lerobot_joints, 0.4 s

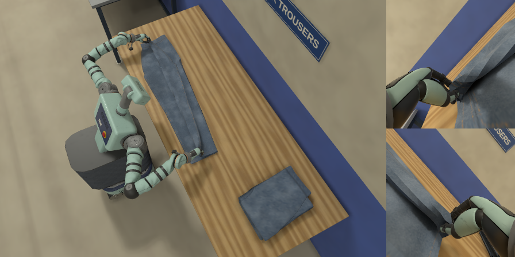R joints 122 145 -87 132 98 -35 29, 516 -433 48, 43 3 -90, 90 7 43, 0, tips 15 29 105, 18 43 106, 3 39 107. L joints -28 81 69 104 103 -40 12, 561 557 38, 50 1 -87, -87 -1 -50, 0, tips 19 -40 102, 17 -57 104, 5 -34 103. Torso joints 8. Base. Camera 232 -1025 1710, 17 41 -90, 90 -43 -3
{"right_j1.pos": 121.8, "right_j2.pos": 144.5, "right_j3.pos": -86.5, "right_j4.pos": 132.1, "right_j5.pos": 98.3, "right_j6.pos": -35.4, "right_j7.pos": 29.0, "right_grip.pos": 0, "right_thumb_x.pos": 14.8, "right_thumb_y.pos": 29.4, "right_thumb_z.pos": 105.1, "right_index_x.pos": 17.9, "right_index_y.pos": 42.6, "right_index_z.pos": 105.5, "right_middle_x.pos": 3.4, "right_middle_y.pos": 39.4, "right_middle_z.pos": 106.6, "left_j1.pos": -28.1, "left_j2.pos": 80.5, "left_j3.pos": 69.0, "left_j4.pos": 103.6, "left_j5.pos": 102.6, "left_j6.pos": -40.3, "left_j7.pos": 11.6, "left_grip.pos": 0, "left_thumb_x.pos": 19.2, "left_thumb_y.pos": -40.0, "left_thumb_z.pos": 102.0, "left_index_x.pos": 17.4, "left_index_y.pos": -57.0, "left_index_z.pos": 104.2, "left_middle_x.pos": 4.7, "left_middle_y.pos": -34.5, "left_middle_z.pos": 103.1, "t1.pos": 8.1, "forward.pos": 0.0, "left.pos": 0.0, "turn_left.pos": 0.0}

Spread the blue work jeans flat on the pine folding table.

{"right_j1.pos": 120.1, "right_j2.pos": 143.5, "right_j3.pos": -85.2, "right_j4.pos": 130.7, "right_j5.pos": 107.3, "right_j6.pos": -41.3, "right_j7.pos": 24.0, "right_grip.pos": 0, "right_thumb_x.pos": 17.4, "right_thumb_y.pos": 64.4, "right_thumb_z.pos": 86.2, "right_index_x.pos": 15.7, "right_index_y.pos": 21.2, "right_index_z.pos": 93.6, "right_middle_x.pos": 4.8, "right_middle_y.pos": 26.0, "right_middle_z.pos": 98.3, "left_j1.pos": -29.9, "left_j2.pos": 83.3, "left_j3.pos": 70.4, "left_j4.pos": 101.2, "left_j5.pos": 106.1, "left_j6.pos": -46.4, "left_j7.pos": 12.8, "left_grip.pos": 0, "left_thumb_x.pos": 14.9, "left_thumb_y.pos": -47.9, "left_thumb_z.pos": 98.5, "left_index_x.pos": 17.3, "left_index_y.pos": -52.4, "left_index_z.pos": 103.0, "left_middle_x.pos": 4.5, "left_middle_y.pos": -33.1, "left_middle_z.pos": 102.3, "t1.pos": 8.1, "forward.pos": -0.1, "left.pos": 0.0, "turn_left.pos": 0.0}
